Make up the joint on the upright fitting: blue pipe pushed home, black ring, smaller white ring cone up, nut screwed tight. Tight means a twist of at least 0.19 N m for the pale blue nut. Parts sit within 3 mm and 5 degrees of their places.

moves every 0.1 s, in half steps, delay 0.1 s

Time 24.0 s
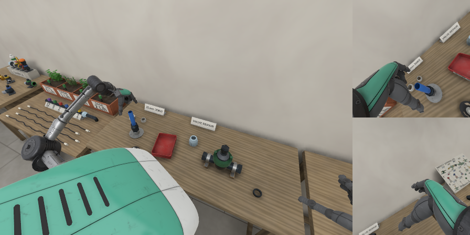C543 R594607290480536591591471531096t515488623i521606624m504606625r487607622l472604602e562671199 L433634412500600500447500415071t515512623i516395624m505456575r490460565l478460558e367625338

L518482474t500488501i499511501
L536476454t500487501i500511501
L558482439497500497500t500488501i500512496
L575492432495498493500i500512489
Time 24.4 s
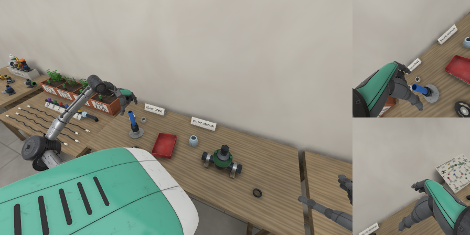C543 R594607290480536591591471531096t515488623i521606624m504606625r487607622l472604602e562671199 L437631407500600500447501415058t515504624i515405625m506456575r490460566l479461559e367624339

L583500431495498491500t500497499i501513483
L585504433495500491500t500500497i501509486
L584508435495500491500t500497494i500503493
L585510437495498491500t501491487i500501498
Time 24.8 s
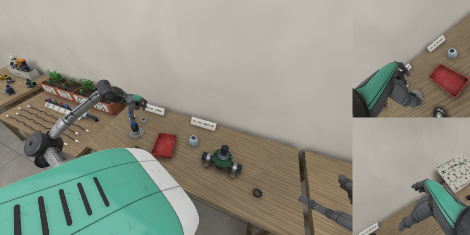C543 R594607290480536591591471531096t515488623i521606624m504606625r487607622l472604602e562671199 L454631392506600497447500415042t515496625i516421610m506456575r490460566l479461559e369622342

L585512437495498491500t501489483
L587514436495498491500t501490493i501503499m500500499e534472532
Re495498498 L588516438495500491500t499504503i500501500e539464534
L586516439496500491500t500500499e545462534
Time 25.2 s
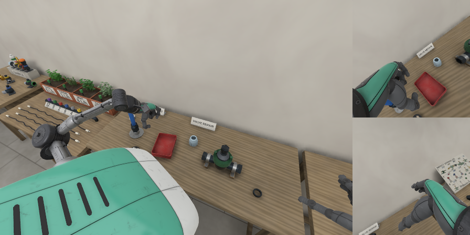C543 R594607290480536591591471531096t515488623i521606624m504606625r487607622l472604602e562671199 L473633379511599493449500414030t516484610i516423608m506456574r490460566l479461559e376617349

L584518440495498491500t499498498i500503500
L586518441495498491500t499501497i500499500m500500501
L589520442495498491500t500499497i500499500
L589522442495498491500t501499496
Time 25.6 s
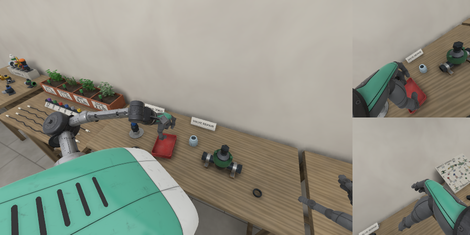C543 R594607290480536591591471531096t515488623i521606624m504606625r487607622l472604602e561670198 L489637367517598491449500414029t516484611i516425608m506456574r490460566l479461559e387609357

L587522443496498491500t501498496e581468533
L587524443496500491500t500499498e589468525
L588526444495500491500e594474521
L589528446495498491500e597482518
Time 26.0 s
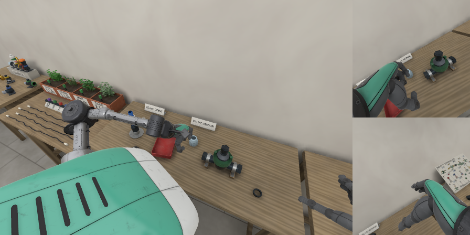C543 R594607290480536591591471531096t515488623i521606624m504606625r487607622l472604602e562670199 L511642353523596488450501413029t516484607i516423608m506456575r490460566l479461559e406602364

L589528446496498491500e601488512
L587528447496498491500e603496505
L587530449494498490500e600500498
L588534451494498490500e600506491
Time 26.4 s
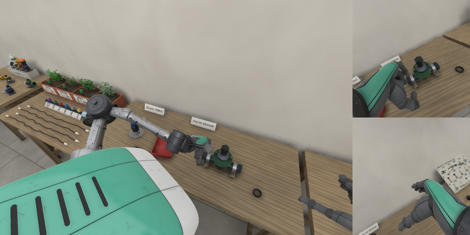C543 R594607290480536591591471531096t515488623i521606624m504606625r487607622l472604602e561670198 L531648341529595485452501413029t516484607i516423608m506456575r490460566l479461559e429599366

L589534453496498491500
L588538455496498491500
L588540457495498491500
L587542460495498491500e585526471
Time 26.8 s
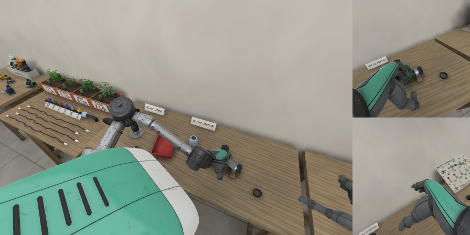C543 R594607290480536591591471531096t515488623i521606624m504606625r487607622l472604602e562670199 L550656330535592482453500412029t516484607i516423608m506456575r490460566l479461559e450602364

L587548464496498491500e579528467
L585552471496498491500e574538465
L582558479496498491500e564546466
L571560490496498491500e552546469
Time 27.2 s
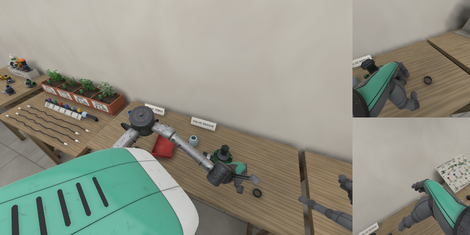C543 R594607290480536591591471531096t515488623i521606624m504606625r487607622l472604602e562670199 L569667322540589479454500411029t516484607i516423608m506456575r490460566l479461559e468609356

L555556502497498493500
L539546511498498494500
L522534513
L511522511499500496500
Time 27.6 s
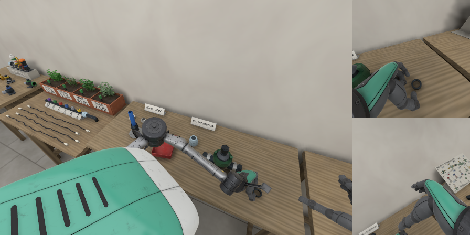C543 R594607290480536591591471531096t515488623i521606624m504606625r487607622l472604602e561670198 L582678320545586477455500411029t516484607i516423608m506456575r490460566l479461560e477618351

hold
hold
hold
hold
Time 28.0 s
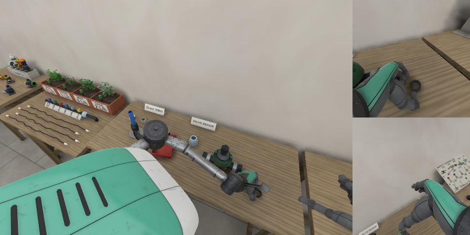C543 R594607290480536591591471531096t515488623i521606624m504606625r487607622l472604602e561670198 L583681321546586476455500411029t516484607i516423608m506456575r490460566l479461560e477620351

L500500500
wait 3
L510516498e507520495
L520532496t500498500i500503500e513542489
L521534494t500495500i500505500e514546486
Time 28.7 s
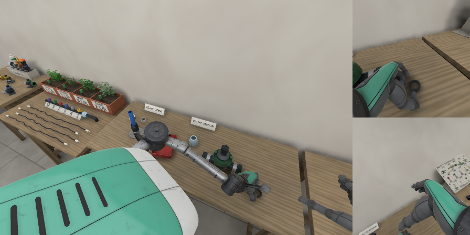C543 R594607290480536591591471531096t515488623i521606624m504606625r487607622l472604602e561670199 L585684321546586476454500411029t516483607i516423608m506456575r490460566l479461559e478622350

L515524494e510534487
L507514495t501496500i501505500
Lt501497500i501505500
Li501505500
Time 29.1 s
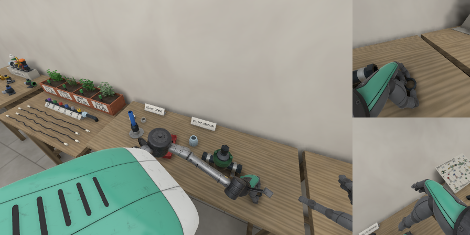C543 R594607290480536591591471531096t515488623i521606624m504606625r487607622l472604602e562670199 L588688320546586476455500411021t517479607i517429608m506456575r490460566l479461560e480629348

Lt500502500i500501500
Lt499500499i500502499m500500498r500500498l500500499
Lt499499499m500500497r500500497l500500497
Lt500496499i501504499
Lm500500497r500500497
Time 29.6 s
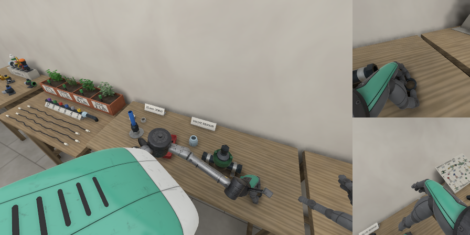C543 R594607290480536591591471531096t515488623i521606624m504606625r487607622l472604602e562671199 L588688320546586476455500411020t517479606i517431607m506456572r490460564l479461558e480629348

L498498501t500496499m500500497r500500497l501499498
L500490500i500504499m500500497l501499498
L500480500m500500497r500500497l500499498e497506503
L496460501i500505498m500500497r500499498l500500498e490514508
